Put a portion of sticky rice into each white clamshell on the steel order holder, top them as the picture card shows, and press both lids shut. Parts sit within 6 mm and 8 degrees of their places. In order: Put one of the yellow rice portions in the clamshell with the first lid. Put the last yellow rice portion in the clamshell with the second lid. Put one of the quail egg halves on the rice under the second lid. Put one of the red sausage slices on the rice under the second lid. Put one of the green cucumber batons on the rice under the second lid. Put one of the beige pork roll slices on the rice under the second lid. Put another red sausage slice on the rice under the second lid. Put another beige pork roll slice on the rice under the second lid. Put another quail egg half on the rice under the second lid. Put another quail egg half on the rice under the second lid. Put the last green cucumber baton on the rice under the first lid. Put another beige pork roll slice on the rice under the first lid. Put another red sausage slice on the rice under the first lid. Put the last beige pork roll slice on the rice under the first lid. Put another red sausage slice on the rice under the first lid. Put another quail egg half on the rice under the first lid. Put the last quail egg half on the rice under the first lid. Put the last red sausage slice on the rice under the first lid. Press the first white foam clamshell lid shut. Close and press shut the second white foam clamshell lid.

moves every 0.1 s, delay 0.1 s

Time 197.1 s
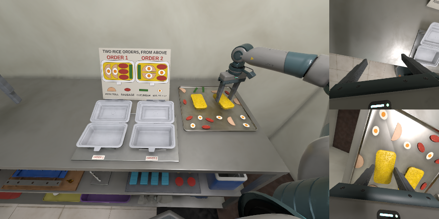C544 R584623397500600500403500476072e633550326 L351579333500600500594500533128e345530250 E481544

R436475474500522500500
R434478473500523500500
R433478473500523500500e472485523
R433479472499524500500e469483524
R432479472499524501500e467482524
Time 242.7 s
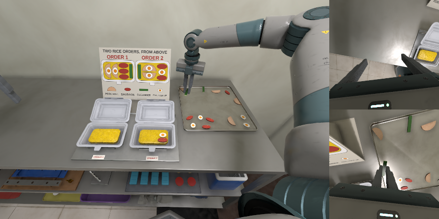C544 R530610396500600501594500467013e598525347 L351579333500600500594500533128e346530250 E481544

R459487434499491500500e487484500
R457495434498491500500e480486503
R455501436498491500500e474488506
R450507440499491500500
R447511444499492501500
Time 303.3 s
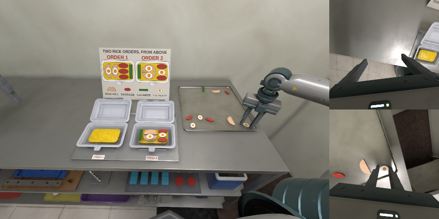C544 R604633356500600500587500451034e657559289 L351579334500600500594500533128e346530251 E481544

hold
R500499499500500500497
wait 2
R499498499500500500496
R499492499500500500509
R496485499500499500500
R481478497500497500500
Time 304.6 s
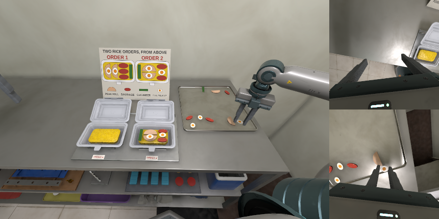C544 R590624355500600500590500457031e653555298 L351579334500600500594500533128e346530251 E481544

R423491487500491501500e463469557
R423491487500491501500e456470559
R422491487500491501500e449470560
R422491487499491501500e442471560
R422492487499491501500e436473558
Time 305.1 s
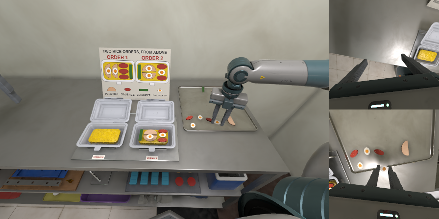C544 R560621350501600501595500468031e639544320 L351579334500600500594500533128e346530251 E481544

R422492487499491501500e433474554
R422492487500491501500
R422492488500491501500
R422493487500491501500
R422494488500491501500e419487537
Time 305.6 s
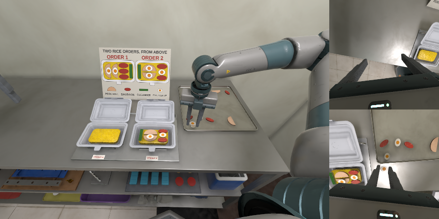C544 R529618346501600500598499480031e612533341 L351579334500600500594500533128e346530250 E481544

R422495488500491501500e418487531
R422496487500491501500e419490526
R425498488500491501500e420494520
R431500488500492501500e427498515
R447504491500494501500
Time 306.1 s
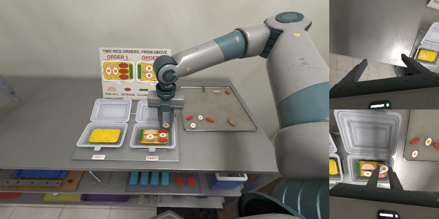C544 R499616341501600500600499492031e580528354 L351579333500600500594500533128e346530250 E481544

R466507494
R483507497
hold
R498501499500499501500
hold
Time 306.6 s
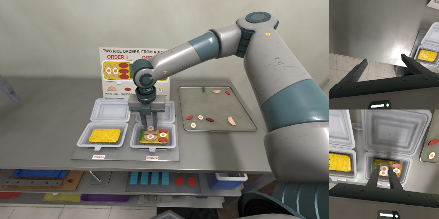C544 R485618339500600500600500497031e565529356 L352579333500600500594500533128e346530250 E481544

hold
hold
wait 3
R502499499
R503499500
hold
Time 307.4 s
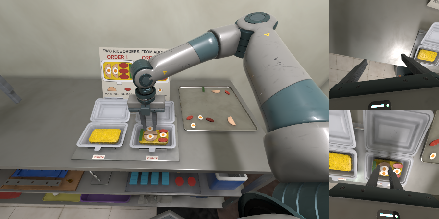C544 R484618339500600500600500498031e565529356 L352579333500600500594500533128e346530250 E481544

R503500500
R502500499
hold
hold
R501501499
R501504499
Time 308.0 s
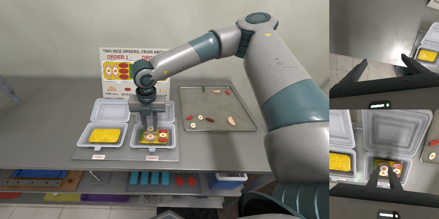C544 R485619339500600500600500498031e565529356 L352579333500600500594500533128e346530250 E481544

R501509500
R501512500
R501512500
R501510500
hold
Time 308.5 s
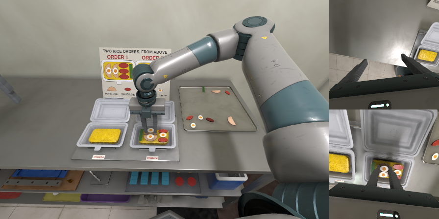C544 R485623339500600500600500498031e565532357 L352579333500600500594500533128e346530250 E481544

hold
hold
hold
R502500499501500500510
R502500499501500500506
hold
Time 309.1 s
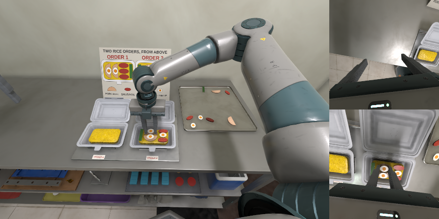C544 R485624339500600500600500498040e565532357 L352579333500600500594500533128e346530250 E481544

R501499499
R501498499
R501492500
R504485502
R513478514
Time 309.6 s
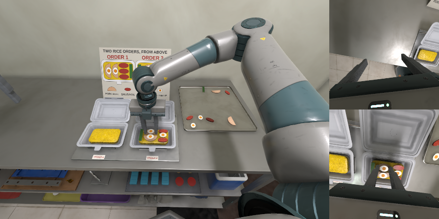C544 R485623339500600500600500498037e565531357 L352579333500600500594500533128e346530250 E481544

R525474527500501500500
R536475540499502500500e545491491
R544477548
R548479552500503500500
R549481554500503500500
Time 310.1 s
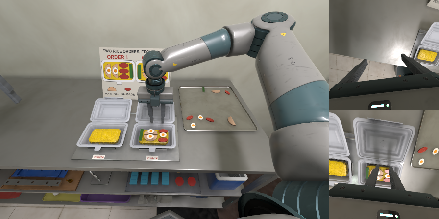C544 R494614350500600500600500496037e577528354 L352579333500600500594500533128e346530250 E481544

R550482556501503500500
R550484556500503500500
R551488556e533505489
R551493556500503500500e528505490
R551500557501503500500
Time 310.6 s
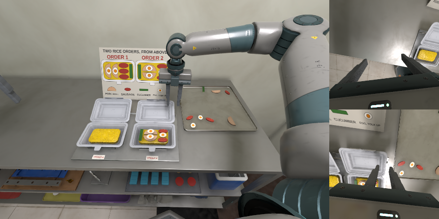C544 R513608372500600499600500493037e595530349 L351579333500600500594500533128e346530250 E481544

R551506557501503499500
R551512556501503499500
R550515556501503499500
R550517556501503500500
R550518555501503500500
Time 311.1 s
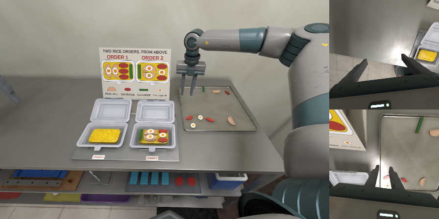C544 R532610394500600499599500489037e603534347 L351579333500600500594500533128e346530250 E481544

R549518555
R549519555502503499500
R549518556502503499500e485514509
R549519556502503499500
R547518555501503500500
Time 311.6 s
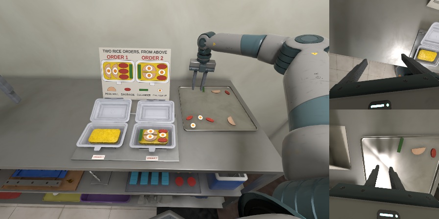C544 R553618419500600499599500484037e601542349 L351579333500600500594500533128e346530250 E481544

R545519552
R533518538
R519517522502501499500
R507512508
hold
